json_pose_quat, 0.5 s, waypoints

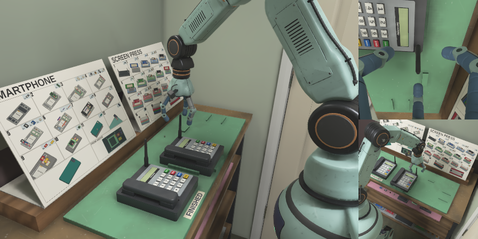R 432 -213 128, 0 0 -100, 85 -52 0, 79, tips 0 -48 147, 41 24 147, -41 23 147. Base. Camera 150 642 526, 29 -86 -41, -95 -32 2
{"arm": {"position": [0.432, -0.213, 0.128], "rotation": [0.001, 0.873, 0.489, 0.001], "gripper": 0.079, "thumb": [0.000, -0.048, 0.147], "index": [0.041, 0.024, 0.147], "middle": [-0.041, 0.023, 0.147]}, "base": [0.000, 0.000, 0.000]}

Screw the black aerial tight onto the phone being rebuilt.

{"arm": {"position": [0.409, -0.195, 0.219], "rotation": [0.000, 0.873, 0.488, 0.000], "gripper": 0.081, "index": [0.042, 0.025, 0.147], "middle": [-0.042, 0.024, 0.147]}}
